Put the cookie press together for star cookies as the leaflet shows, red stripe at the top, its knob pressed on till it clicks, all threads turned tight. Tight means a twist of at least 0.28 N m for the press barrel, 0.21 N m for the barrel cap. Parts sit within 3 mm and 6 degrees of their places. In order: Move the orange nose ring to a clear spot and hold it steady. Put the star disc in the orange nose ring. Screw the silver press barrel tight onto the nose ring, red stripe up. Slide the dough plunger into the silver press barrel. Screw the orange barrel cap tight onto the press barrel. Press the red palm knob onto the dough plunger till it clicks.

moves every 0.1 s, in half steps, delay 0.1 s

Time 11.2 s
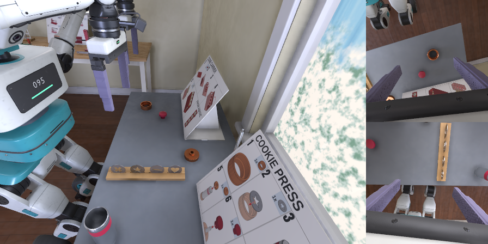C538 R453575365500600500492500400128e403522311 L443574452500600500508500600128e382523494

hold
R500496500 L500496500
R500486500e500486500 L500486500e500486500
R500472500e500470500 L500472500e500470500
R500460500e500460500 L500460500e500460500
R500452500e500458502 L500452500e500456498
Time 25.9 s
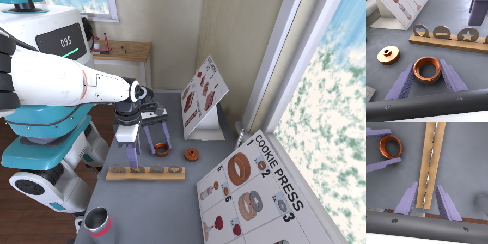C538 R465625345500600500504500400044e450520282 L485642372535557426410500457061e392623445

R502512500500500500472
R502524498
R502530498
R502528500e508524497
R500524500e505528492
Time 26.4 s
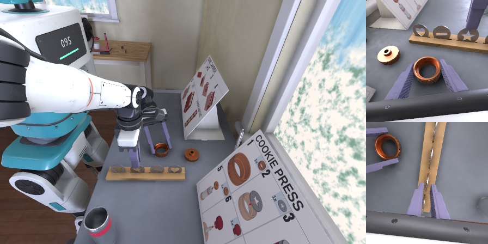C538 R465630345500600500504500400016e452522282 L485642372535557426410500457061e392623445

R500516500e503526492
R502508500
hold
R500500500
hold
hold
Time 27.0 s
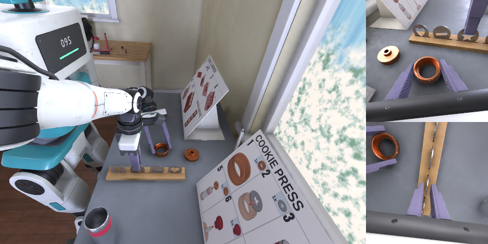C538 R465633345500600500504500400016e453528281 L485642372535557426410500457061e392622445

hold
R500500500500498500484
hold
R500500500500500500500
hold
hold
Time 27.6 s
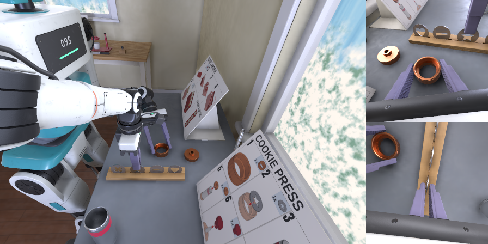C538 R465633345500600500505500400002e453528281 L485642372535557426410500457061e392622445

hold
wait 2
R502478504508504497500
R507458512516508495500
R516458527530512492500
R527470544541516489500
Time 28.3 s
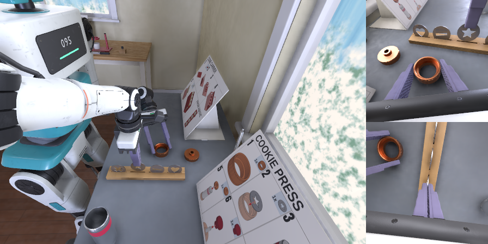C538 R466628346502600506502506400002e449526277 L485642372535557426410500457061e392622445

R536482554547518489500
R538490558549518489500
R538496558551518491500e472546464
R536500556552518493500e476546470
R536506554552518495500
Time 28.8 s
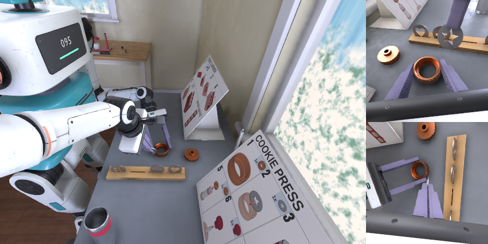C538 R475623360516588546489548413002e440535265 L485642372535557426410500457061e392623445

R533512550552516497500
R522520537546512497500
R513524521538508498500e483558491
R507516510522506499500e490538495
R506506502e496514498
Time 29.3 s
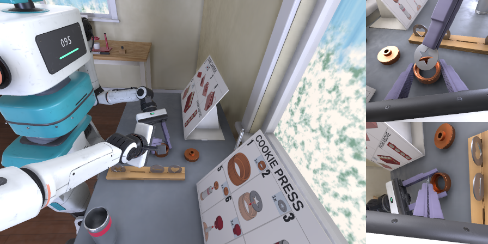C538 R482627372526560576481580443002e436551261 L485642372535557426410500457061e392622445

hold
hold
hold
hold
R498514500e496514500
R498528502e496526500
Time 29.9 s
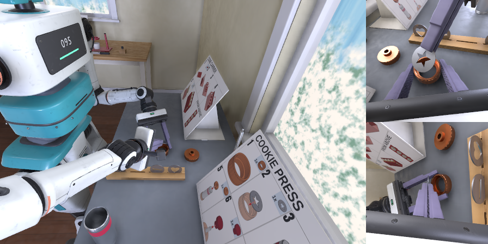C538 R483628372527558577481582446002e436553261 L485642372535557426410500457061e392623445

R500530502e498528504
R502526500e498524504
R500520500e496522502
R500514500e494520500
R500508500
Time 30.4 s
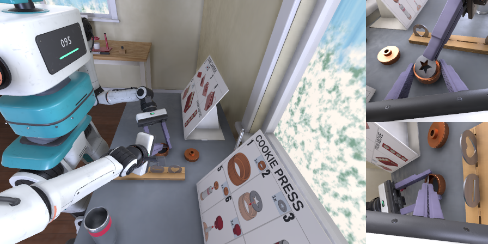C538 R483635372527558577481582446002e435559261 L485642372535557426410500457061e392623445

hold
hold
hold
R500500500500500500511
hold
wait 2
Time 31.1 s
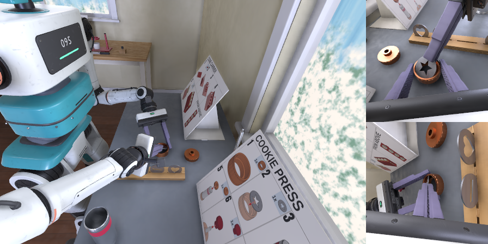C538 R483636372527558577481582446006e434561261 L485642372535557426410500457061e392622445

hold
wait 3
R500498498
R498496494
R497494490
R497492488
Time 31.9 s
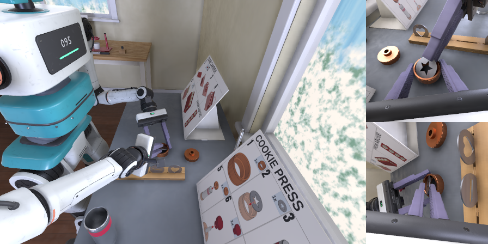C538 R483635372527558577481582446013e434560261 L485642372535557426410500457061e392622445

R495488484
R493484480
R490480475
R490478473
R493486482
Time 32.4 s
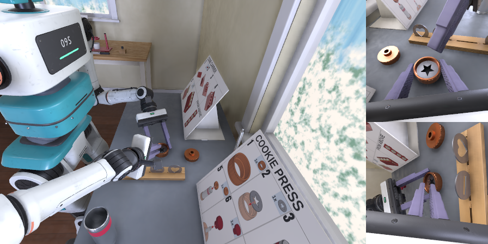C538 R481631365528558577481582446013e427558256 L485642372535557426410500457061e392622445

hold
hold
hold
R497474490490496499540
R492450476478492497540
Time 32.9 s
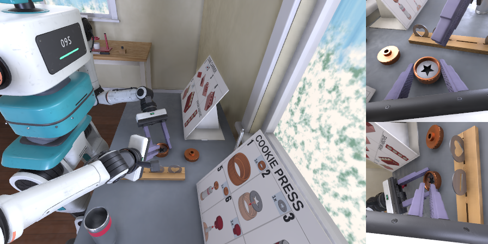C538 R480629364527558577481581445013e426555255 L485642372535557426410500457061e392622445

R485440453470490498540e479438483
R478444433466488500540
R471452420464486500540
R468460414464486500538
R466466408464484502500
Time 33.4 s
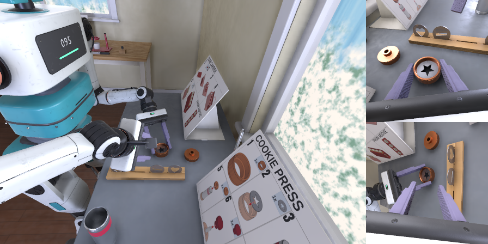C538 R475615350522576561488564424061e418544250 L485642372535557426410500457061e392622445

R466472404464482502500
R465478402464482504500
R465480402464482506500
R465480400464482506500
R463482398464482506500
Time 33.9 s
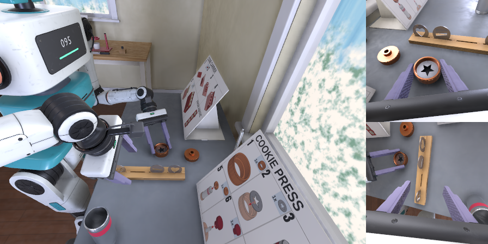C538 R465607321512594532502532405081e403541246 L485642372535557426410500457061e392622445

R463486398464482508500
R465492402467482510500
R470504414471482510500
R477516431475486510500
R486514463484492507500
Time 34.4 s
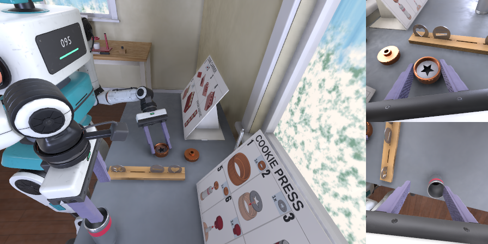C538 R456605296502600505516504401081e397543245 L485642372535557426410500457061e392622445

R495506488
hold
R500500500
R500504500500500500487
R502524500
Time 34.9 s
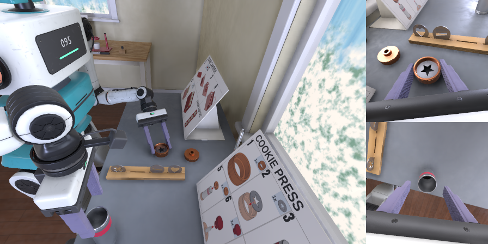C538 R455607293500600500518500402081e397543245 L485642372535557426410500457061e392622445

R502546500
R500556498
R500556500
R500546500
R500532500
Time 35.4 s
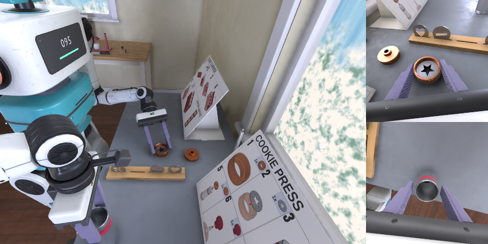C538 R455620293499600500518500402068e398544245 L485642372535557426410500457061e392622445

R500516500
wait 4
R500500500500500500479
hold
hold
hold
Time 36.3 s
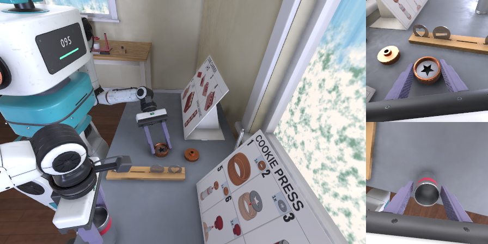C538 R455622293500600500518500402068e398545245 L485642372535557426410500457061e392622445

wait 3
R500500500500500500492
hold
hold
R505478518500488500500
R513456539500476500500
R524452565500466500500
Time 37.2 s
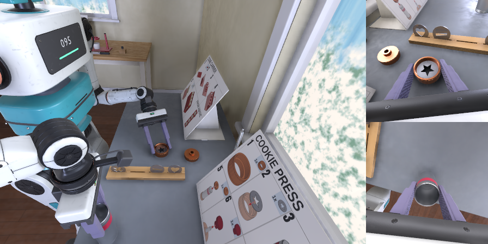C538 R456619295500600500525500403052e399544245 L485642372535557426410500457061e392622445

R530458584500460500500
R534464592500460500500
R534468596500464500500e603468545
R532472596502466500500
R532472596502468500500
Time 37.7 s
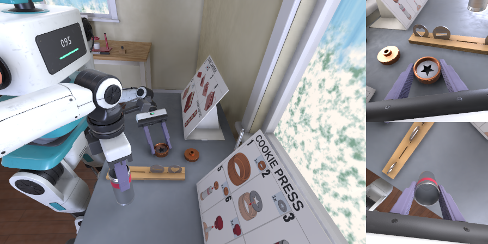C538 R464609319500600499557499418052e424538253 L485642372535557426410500457061e392623445

R532474596502472500500
R535476598502474498500
R535484598502476498500e571480577
R537492598500480500500
R537500598500484500500
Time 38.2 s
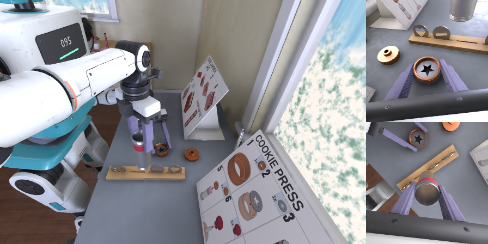C538 R474603345500600499576500435052e447532272 L485642372535557426410500457061e392623445

R535508598502486498500
R534516596502490498500
R532526590502492498500
R525544569
R517554541e515522539
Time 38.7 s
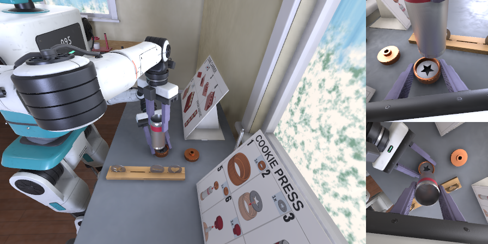C538 R483607371500600499582500443052e462533298 L485642372535557426410500457061e392623445

R507536518502500500500
R502512502
hold
hold
hold
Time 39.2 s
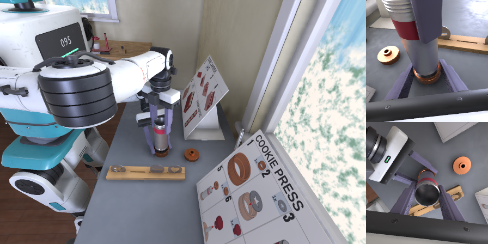C538 R484614375500600500583500444052e464537303 L485642372535557426410500457061e392622445

hold
R500506500
R500512500
R500514500
R500514500
R500512500
R500510500
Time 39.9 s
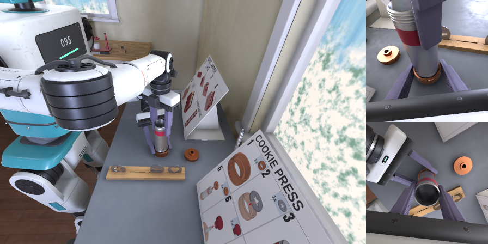C538 R484617375500600500582500443052e464538303 L485642372535557426410500457061e392622445

hold
hold
R500502500500528500500
R500502500500558500500
R500502502500582500500
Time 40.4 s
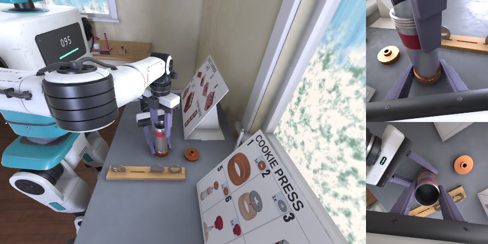C538 R484618375500600500578500437052e464539303 L485642372535557426410500457061e392622445

R500502502500596500500
R500502502500602500500
R500502502500604500500e500494504
R500502502500604500500
R500502502500604500500
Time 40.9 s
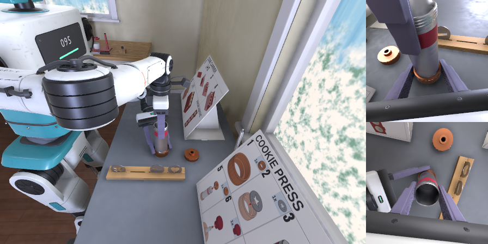C538 R484618375500600499501499400052e464538304 L485642372535557426410500457061e392622445

R502502502502604500500
R502502502502604500500
R502502502502604500500e500492504
R502502504500602500500
R502502504500602498500
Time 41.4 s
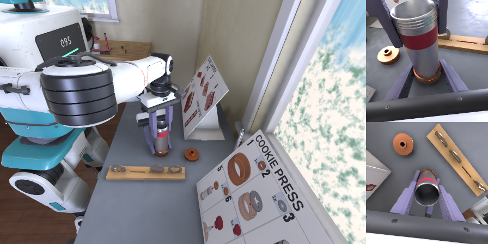C538 R484618375499600500417499444052e464536304 L485642372535557426410500457061e392622445

R502504502502604498500
R502504502502604498500
R502502502502604500500e498488500
R504502502500604500500
R504502502500604498500
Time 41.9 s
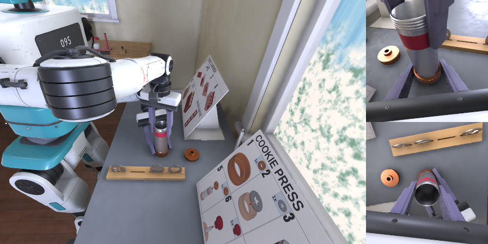C538 R484618375500600500407500537052e464534304 L485642372535557426410500457061e392623445

R502504502500604498500
R504504500502604498500
R504502500502602498500
R504502500500602498500
R504502500500604498500e498484504
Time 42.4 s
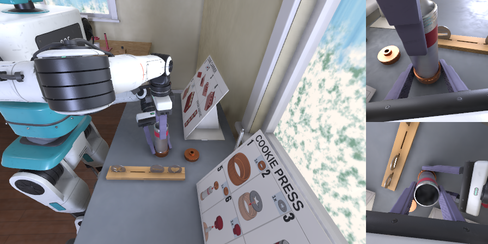C538 R484618375500600500479500598052e463532305 L485642372535557426410500457061e392623445

R504502500500604498500
R502502500500604498500
R502502500500604500500
R502502500500604500500
R502502500500600498500
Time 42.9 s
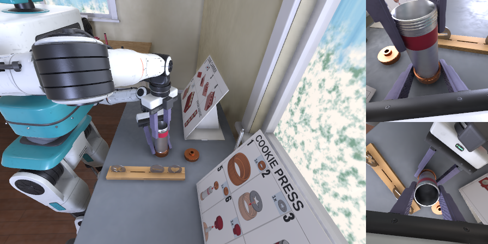C538 R484618375500600500569500572052e463529306 L485642372535557426410500457061e392622445

R502502500500588498500
R502502500500570500500
R502502500500540500500
hold
hold
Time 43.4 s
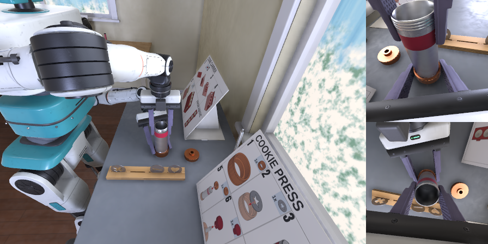C538 R484618375500600500600500509052e463527307 L485642372535557426410500457061e392622445

R500500500500500500500
hold
hold
hold
R500500500500500500511
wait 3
R500500500500498500500
R500502500500476500500
